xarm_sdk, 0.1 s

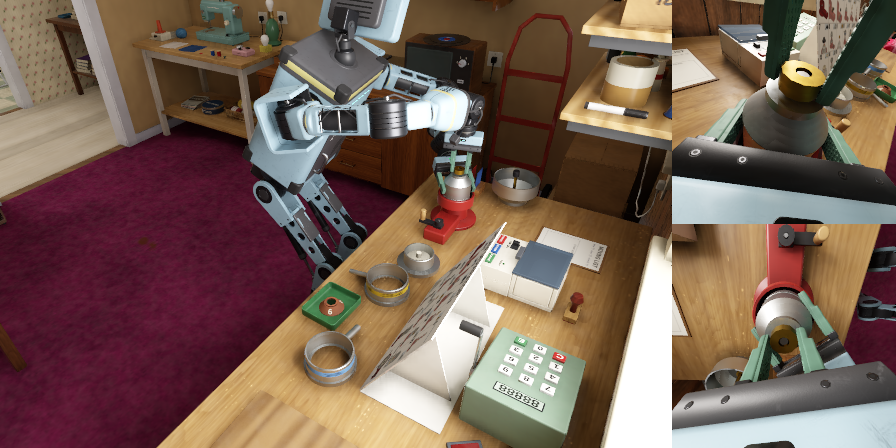R 531 -39 949, 0 0 -100, -99 -13 0, 33. L 536 -47 882, 49 -81 -33, -85 -52 1, 85. Base. Camera 790 -1383 1687, -38 72 -58, 90 44 -3
right.set_servo_cartesian([530.8, -39.1, 949.2, 179.8, -0.3, -82.8])
right.set_gripper_position(253)
left.set_servo_cartesian([535.7, -47.2, 881.7, 178.6, -70.7, -57.5])
left.set_gripper_position(658)
base.move(0.0, 0.0, 0.0)

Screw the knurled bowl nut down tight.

right.set_servo_cartesian([530.6, -39.1, 949.2, 179.9, -0.3, -82.8])
right.set_gripper_position(152)
left.set_servo_cartesian([535.6, -47.0, 876.7, 178.5, -70.5, -57.2])
left.set_gripper_position(541)
base.move(-0.1, -0.1, 0.0)
